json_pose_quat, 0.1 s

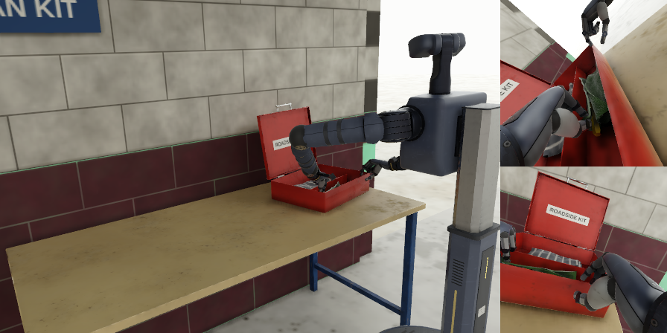R 528 -185 109, 49 41 -77, 85 -4 52, 13, tips 15 27 125, 15 67 125, 6 43 74, -10 41 66, -21 39 59. L 584 55 65, 24 -21 -95, -33 90 -29, 0, tips 15 -37 125, 17 -52 126, 7 -45 63, -10 -43 56, -22 -42 51. Base. Camera -775 1375 697, 80 -54 -25, -56 -82 -4
{"right": {"position": [0.528, -0.185, 0.109], "rotation": [0.042, 0.638, 0.692, 0.336], "gripper": 0.013, "thumb": [0.015, 0.027, 0.125], "index": [0.015, 0.067, 0.125], "middle": [0.006, 0.043, 0.074], "ring": [-0.010, 0.041, 0.066], "little": [-0.021, 0.039, 0.059]}, "left": {"position": [0.584, 0.055, 0.065], "rotation": [0.100, -0.183, 0.969, -0.129], "gripper": 0.000, "thumb": [0.015, -0.037, 0.125], "index": [0.017, -0.052, 0.126], "middle": [0.007, -0.045, 0.063], "ring": [-0.010, -0.043, 0.056], "little": [-0.022, -0.042, 0.051]}, "base": [0.000, 0.000, 0.000]}

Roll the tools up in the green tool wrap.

{"right": {"position": [0.528, -0.189, 0.113], "rotation": [0.042, 0.632, 0.699, 0.334], "index": [0.015, 0.067, 0.126], "ring": [-0.010, 0.041, 0.067], "little": [-0.021, 0.040, 0.059]}, "left": {"position": [0.583, 0.055, 0.064], "rotation": [0.096, -0.184, 0.970, -0.128], "thumb": [0.017, -0.058, 0.117], "index": [0.020, -0.032, 0.117], "ring": [-0.010, -0.044, 0.055], "little": [-0.021, -0.041, 0.052]}}
